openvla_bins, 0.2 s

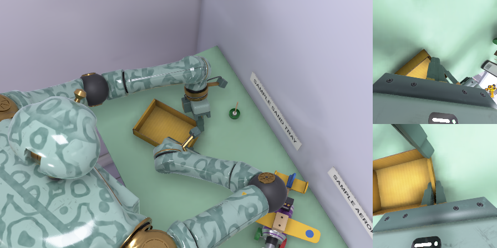R 5 78 1464, 24 -6 97, 86 47 -19, 7. L 42 10 1464, 9 77 63, 23 60 -77, 0. Base. Camera 1383, 3 -42 -90

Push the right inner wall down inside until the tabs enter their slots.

128 128 128 128 128 128 16 128 128 128 128 128 128 0 128 128 128
